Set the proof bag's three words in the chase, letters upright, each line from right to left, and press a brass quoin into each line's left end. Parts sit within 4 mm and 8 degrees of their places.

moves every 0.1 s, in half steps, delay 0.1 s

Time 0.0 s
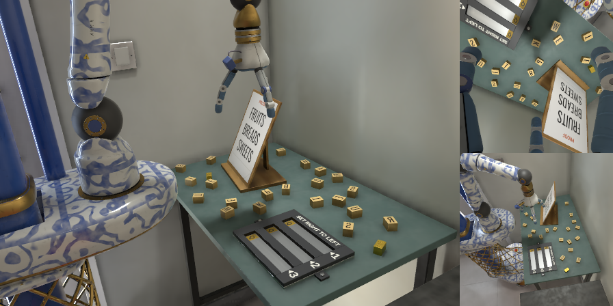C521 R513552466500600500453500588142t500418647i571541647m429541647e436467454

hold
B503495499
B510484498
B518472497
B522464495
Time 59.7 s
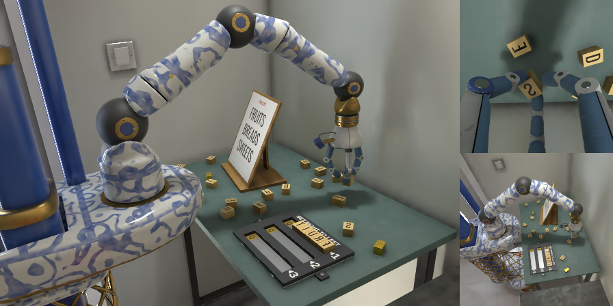C521 R574610479499600499511501599028t500477647i515509644m479514647e506504470

R411490430496528508500
R409498428494530508500
R407502428494530508500
R411508430494530508500
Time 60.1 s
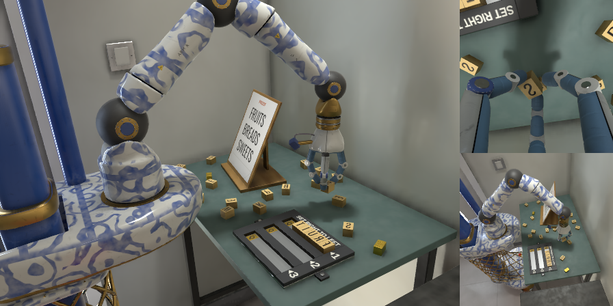C521 R553607463494600497533505594028t500477647i515509644m479514647e495490465

R415514432494528508500
R428518443494524506500m504493498
R444520458496518506500e494494500
R465516472496512504500e502500504
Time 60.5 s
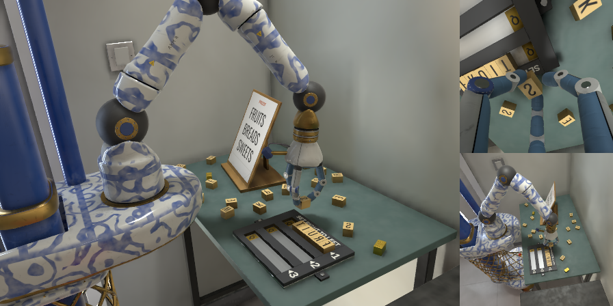C521 R536610450489599495550510586028t500477647i515509644m478514647e491486462

R483510485e504502502
R494506496498502502500
R498502500
hold
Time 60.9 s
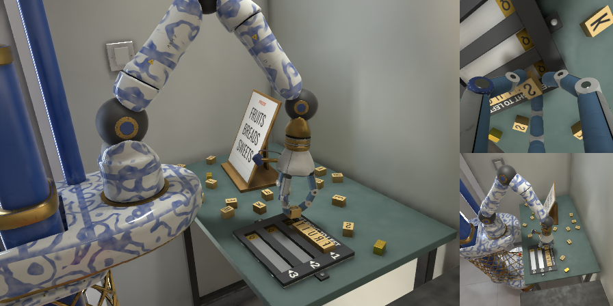C521 R533612447488599494553512584028t500477647i515509644m478514647e492486462

hold
R500512498498502500500
R500524498
R502526500498502500500
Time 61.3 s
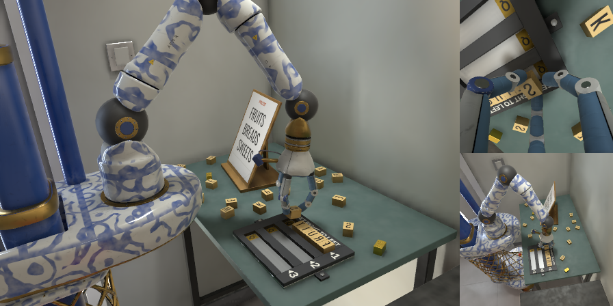C521 R533614447487599493554513583028t500477647i515509644m478514647e493488463

R500520500
R502512500500500498500
R502506500502500496500
R500506498506500490500
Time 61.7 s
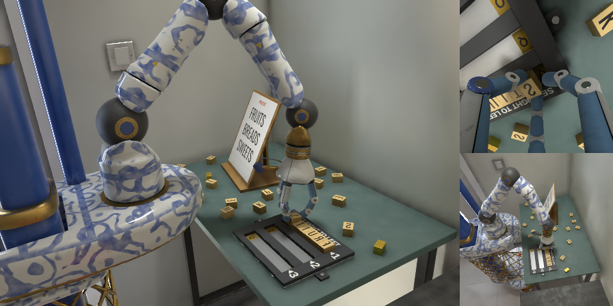C521 R533618447488599493554512583028t500477647i515509644m478514647e495489463

R496508496509500484500
R494508496509500484500
R496508496507500486500
hold
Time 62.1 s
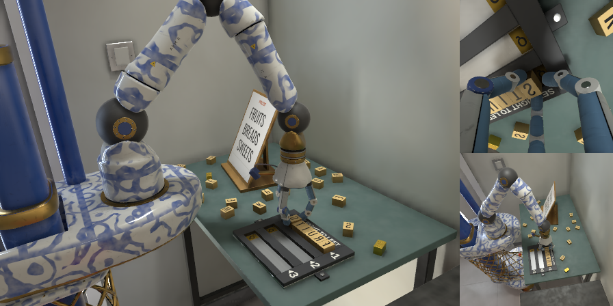C521 R533620446498600498555503583028t500477647i515509644m478514647e494487457

hold
hold
Rt500503499m502496499
Rt500501500m501500500
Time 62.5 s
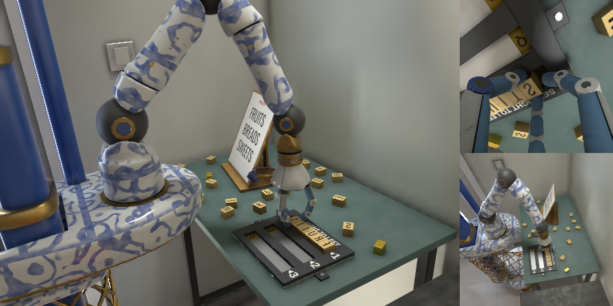C521 R533620446500600499555501583028t500477647i515509644m478513647e494486456

Rt500499500i501501500m499500500
Rt500498500i502501500m499501500
Rt500498499i503502500m498501499
Rt500497499i503502500m497501499
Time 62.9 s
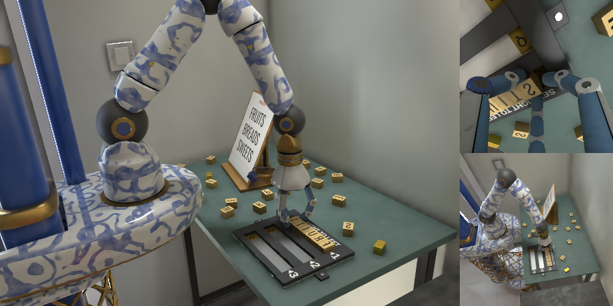C521 R533620446500600499555501583031t500475647i516509644m477515647e494486456

Rt500495500i507504501m495502500
Ri507504502m497501500
Ri506504502m499500500
Rt500499500i504502501
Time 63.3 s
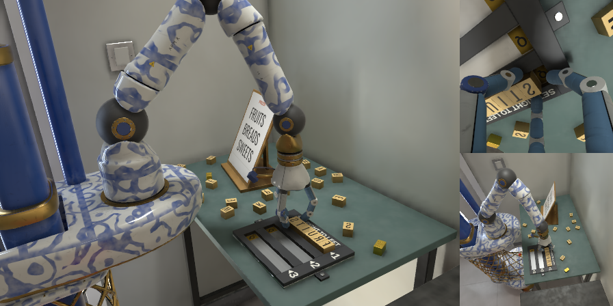C521 R533620446500600499555501583042t500470647i523513645m473516646e494486456

R500496500
R500490500
R500484502
R500476506500496502500
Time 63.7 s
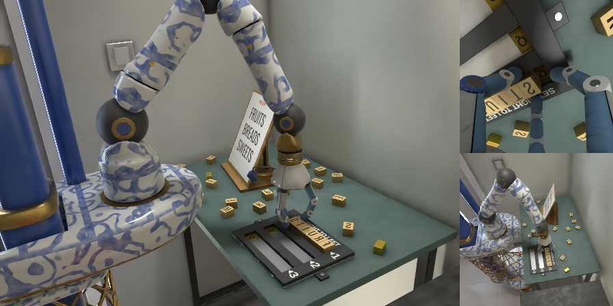C521 R533619446500600499555501583044t500470647i525515646m473516646e493485457

R501468520502488504500
R504466540504478508500
R507470564505466514500
R510478583507454518500
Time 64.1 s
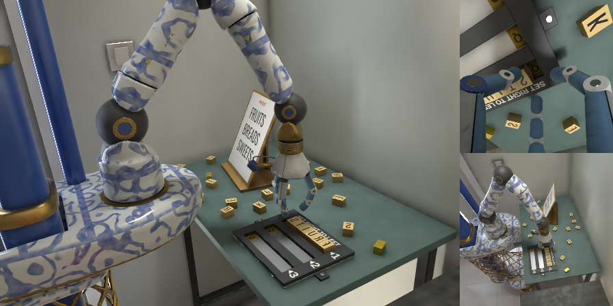C521 R533612452496600501545501589044t500470647i526515646m473516646e489483459

R510486595511448519500
R510494599513446519500
R510502599515446519500e531536525
R512508599519448519500e537544526
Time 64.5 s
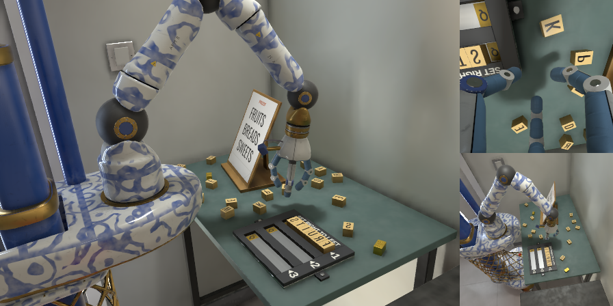C521 R535610472481598503508498600044t500470647i526515646m473516646e494489464

R510512589519454517500
R507516570515462513500
R504514548512474509500
R503510526508486504500
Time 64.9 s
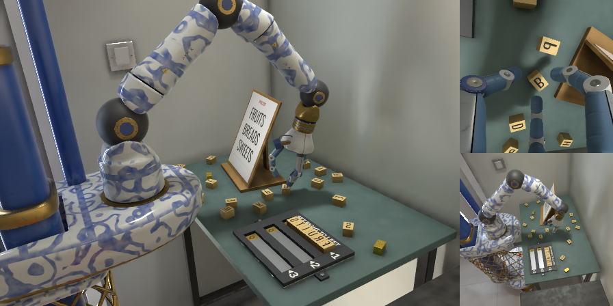C521 R536612488469595506480487597044t500470647i526515646m473516646e500496467

R502504510
R502502504502498500500
hold
hold
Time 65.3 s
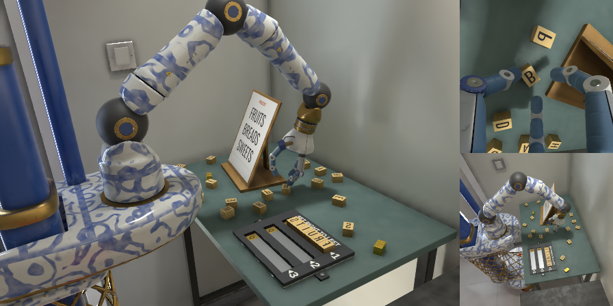C521 R536613492466594507473483595044t500470647i526515646m473516646e502499468

hold
R496508500
R492518500
R490526502
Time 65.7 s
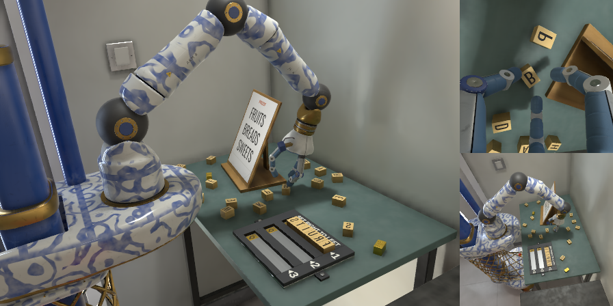C521 R535615492466594507473483595044t500470647i526515646m473516646e502499468

R490528504
R492526504
R492518502
R496510500
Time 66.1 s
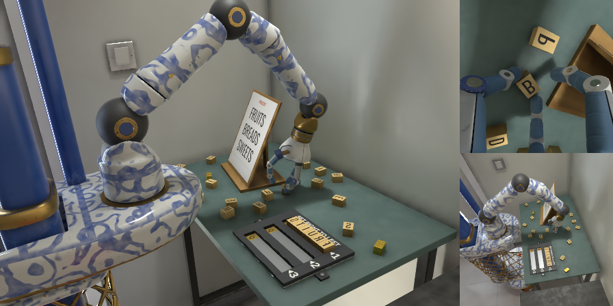C521 R534621493466594507473483595044t500470647i526515646m473516646e504501469

hold
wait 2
Rt500506499i497498500m504497500
Rt500506499m509495500
Rt500505500i497498500m505497500
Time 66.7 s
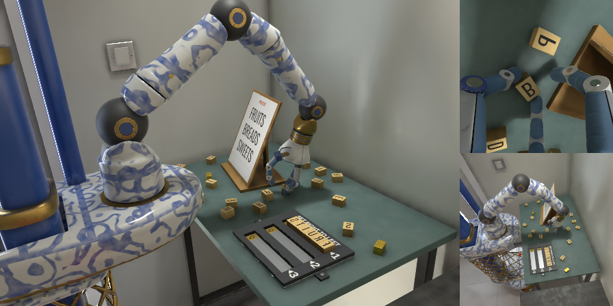C521 R534621493466594507473483595043t500471647i525514646m474515646e504502469

Rt500504500i496498500m504497500
Rt500499500m499500499
Ri497498501m499500500
Rt500502499i499500500m502498499
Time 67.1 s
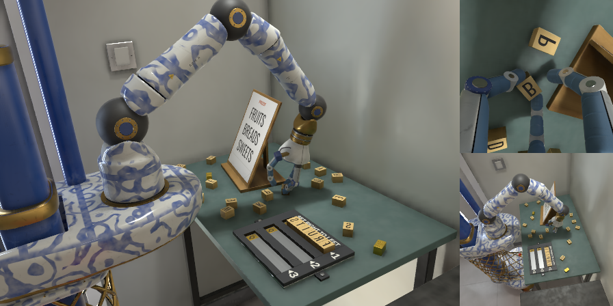C521 R534621493466594507473483595034t500474647i521512646m478514647e504502469

Rt500507498i496498498m507495497
R500496500
R500488500t500505499m506495498
R500476500
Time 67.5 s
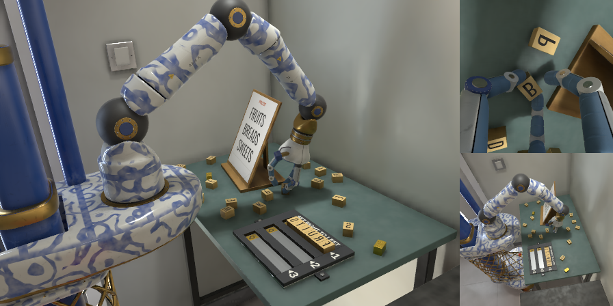C521 R534620493466594507473483595029t500476646i517510645m480514646e503501469

R498466498
R498462490500502500500m504494498
R501460478500506500500
R502462452498514500500
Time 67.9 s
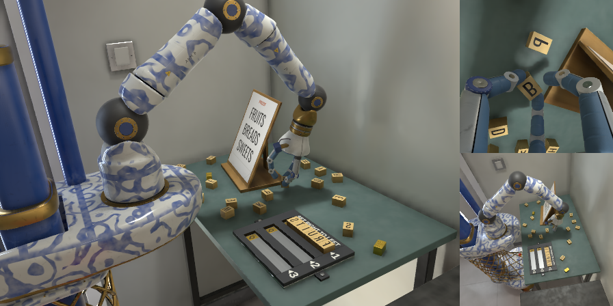C521 R533612491467594508475483595029t500476647i517510645m480514646e500496467

R501470420496524502500
R501478394496534502500
R501484378496540502500
R500488372494540504500e496484450
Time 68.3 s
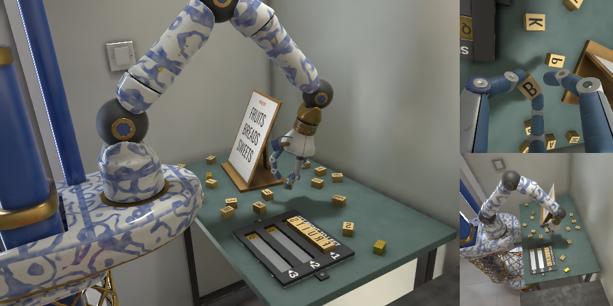C521 R534607470469594513498485599029t500476647i517510644m480514646e497490456

R500494370494540504500e502492454
R502500370494542504500
R502504368494542506500
R502508370496540506500
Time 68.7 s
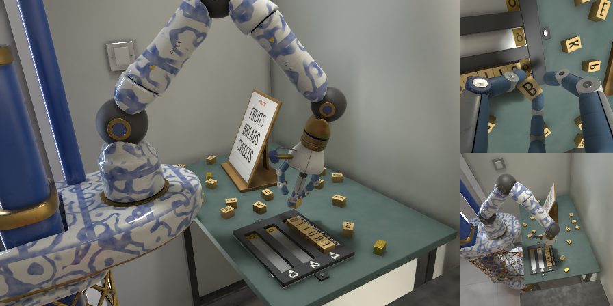C521 R534607442471594519528490595029t500476647i517510644m480514646e499489445

R499512374496540506500m503493498
R499516386496536506500
R500518408496528506500
R501516438496520504500
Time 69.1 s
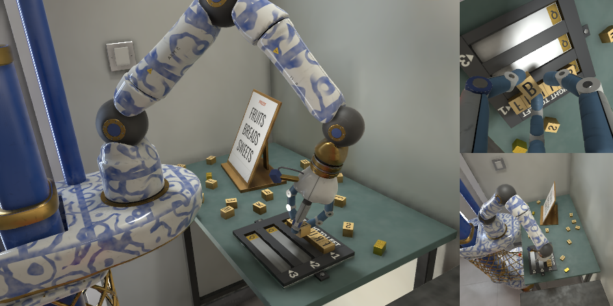C521 R534610419472593525553493585029t500475647i517510644m479513646e503494433

R501510466
R501506486498504500500
R500502496
hold
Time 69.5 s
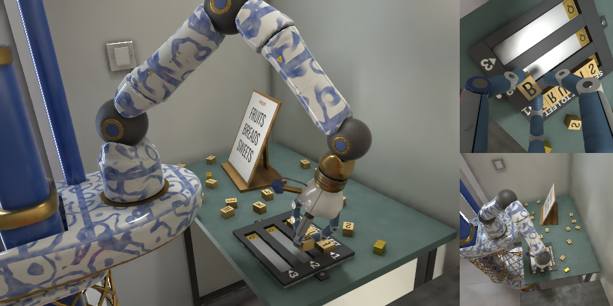C521 R535612414473593525557495582029t500475647i517510644m479513646e504496431

hold
hold
R500514502500502502500
R502526502498506502500
R502528502
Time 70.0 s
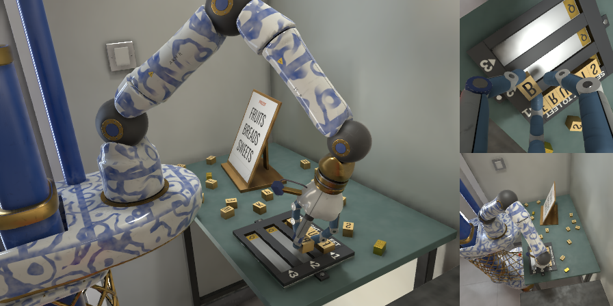C521 R535615414472593525558496581029t500475647i517510644m479513646e506498431

R500522502
R500514502502500498500
R504506500502500496500
R500504498504500490500
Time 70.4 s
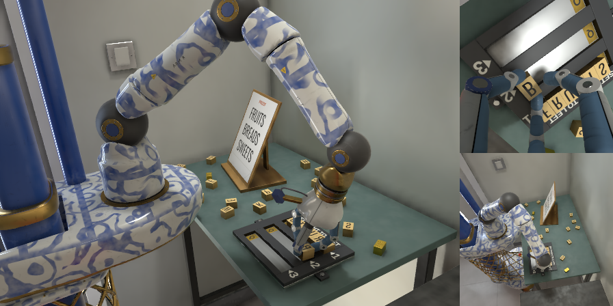C521 R535618414474593525559495581029t500475647i517510644m479512646e507499430

R496506496507500484500e489490483
R496508496509500484500i501500500m503495498
R496506496507500488500i501501501m503496499
R498502496504500492500
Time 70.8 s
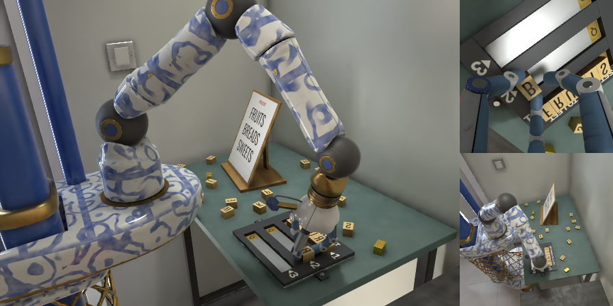C521 R534619414483594530558485580030t500475647i517510645m479512647e504497426

hold
hold
hold
Rt500502499m502498499
Rt500501500m501500500
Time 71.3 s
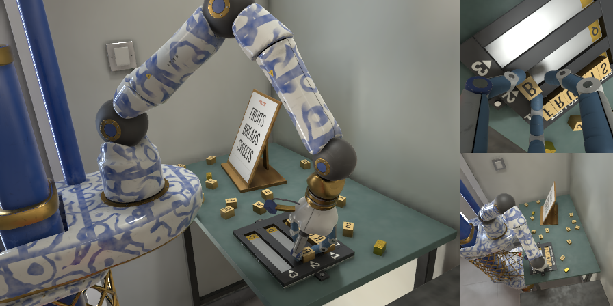C521 R534619413484594531558483580031t500475647i518511645m479513647e504497425

Rt500499500i501500500m499500500
Rt500498500i502501500m498501500
Rt500497500i503502500m497501500
Rt500497500i503502500m497501500
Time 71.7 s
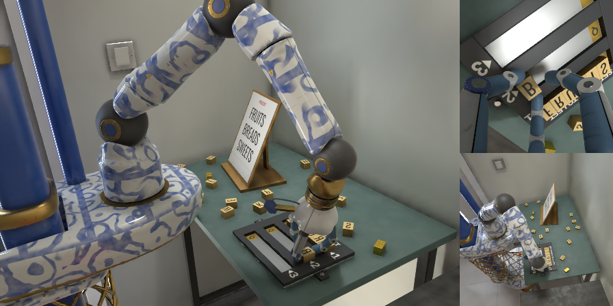C521 R534619413484594531558483580034t500474647i519511645m478514647e504497425

Rt500497500m497501500
Rt500497500m497501500
R500498500t500497500m497501500
R500494502m497502500
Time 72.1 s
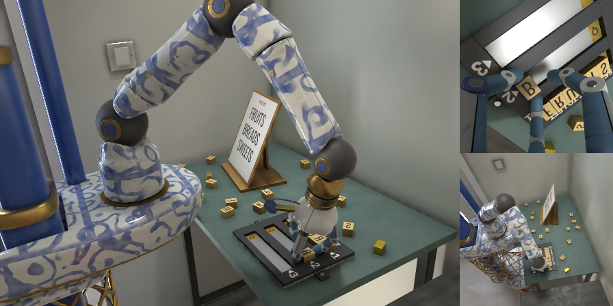C521 R534619413484594531558483580038t500471646i521512645m476514647e504497425

R502486504t500499500m497502500
R504476508500502500500t500501500i501501500m499501500
R511470524500504500500i502501500m501499500
R522466547502508500500i503501501
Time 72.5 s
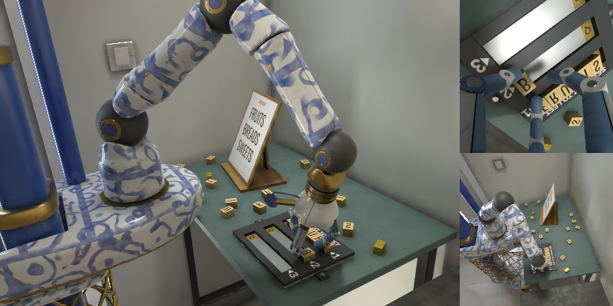C521 R536615416485594531559483579041t500470646i522513646m474516647e502494427

R535468572504512500500t500501500
R546474594504516500500i502501501m501499500
R551480608506518500500
R553486614506520498500
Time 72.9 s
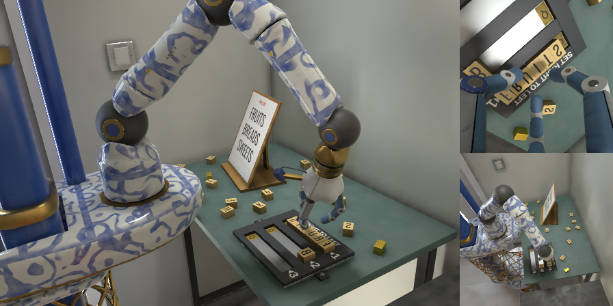C521 R545609435488593535567482572041t500471646i524514646m475515647e501492435

R555492614508520498500
R555494616508520500500e512512549
R555498616508520500500
R555500616508518498500
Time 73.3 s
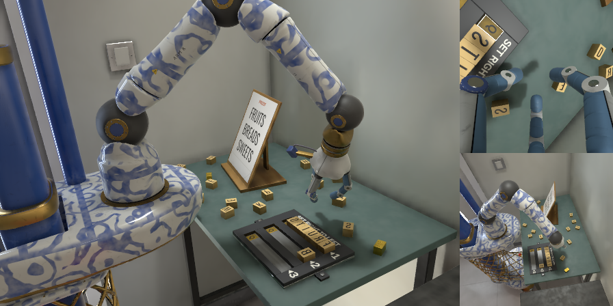C521 R556608460493591540577479560041t500471646i524514647m475515647e503494446

R557504615508518498500
R557508615508520500500
R555512614508520500500
R553516610508518500500
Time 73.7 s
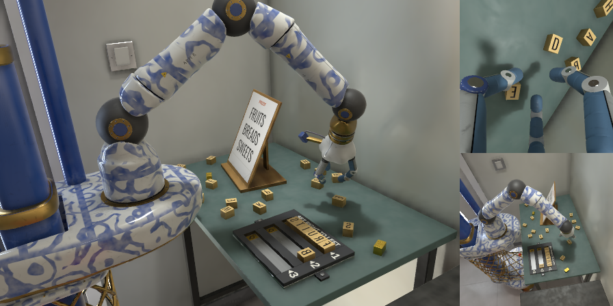C521 R568609484498589546584477548041t500471646i524514647m475514647e507500455

R548518598508516500500
R540518582506514498500
R528514555506510498500
R517510529504506498500
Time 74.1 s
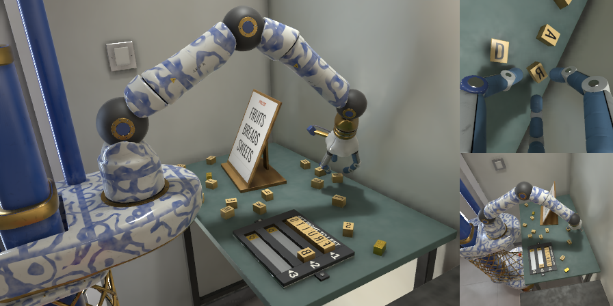C521 R576613502502587549589476539041t500471646i525514647m475514647e511508462

R510504510
R502502504
hold
hold
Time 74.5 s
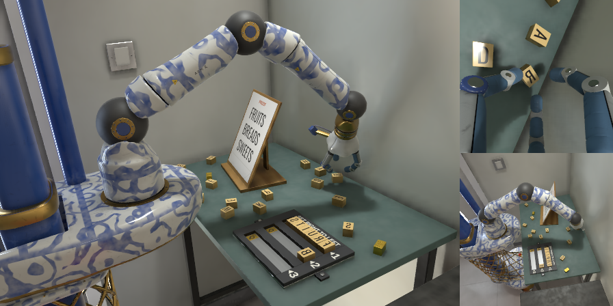C521 R578613504503587550589475538041t500471646i525514647m475514647e512510463

hold
R500508502t500498500i502501500m499501500
R502518508500502500500
R503526514t500499500i501501500
R503528516m499500500
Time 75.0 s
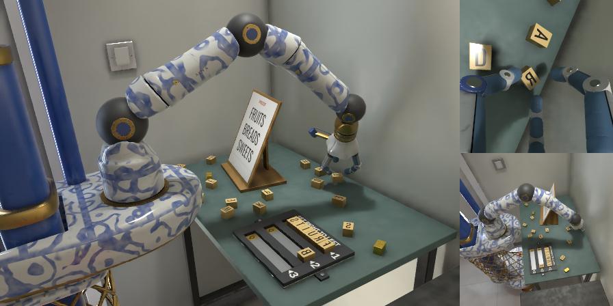C521 R578616505504587550589475537044t500470646i526515647m474515647e512511463

R501526514
R500518510
R500510506
hold
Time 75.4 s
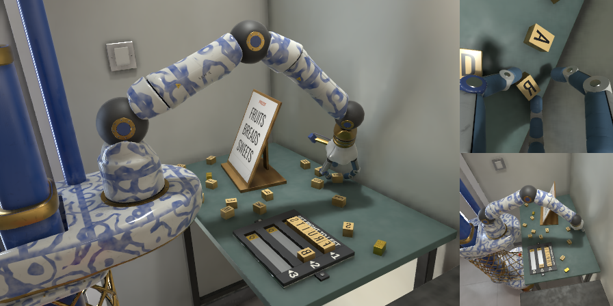C521 R578621508504587550589475537044t500470646i526515647m474515647e514515464

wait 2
Rt500505500i496497500m504498500
hold
Rt500505500i496497500m504498500
Rt500505500i495498500m504497500
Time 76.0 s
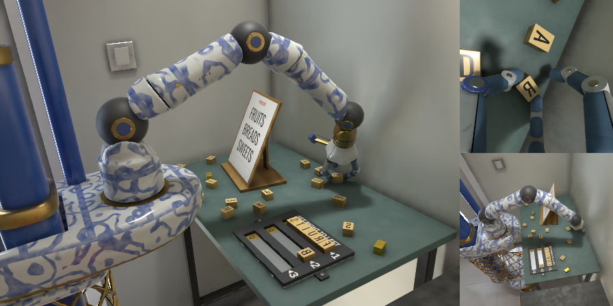C521 R578621508504587550589475537038t500474646i523513647m476514647e514515464

Rt500501500i498499500m501499500
Rt500503499i496498498m505497498
Rt500503498i496498498m506496497
Rt500506498i495497498m507495497
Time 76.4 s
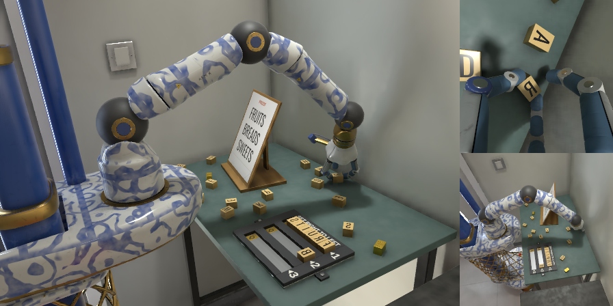C521 R578621508504587550589475537032t500475647i519511646m478514647e514515464

R500496500m505495498
R500488500
R500478500e492488508
R498468498m504493498
